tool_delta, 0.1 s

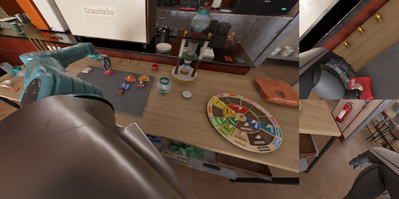R 490 320 -274, 0 100 0, 95 0 31, 96, tips 15 -12 123, 21 106 124, 4 106 125. L -333 465 688, 0 100 0, -15 0 -99, 26, tips 15 -26 124, 24 -67 126, 7 -67 125. Base. Head 52 52. Camera 522, 0 78 62, 100 0 0

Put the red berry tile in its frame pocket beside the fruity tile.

Rt500500500 L500499508500500500488t500492500i500506500m500508500
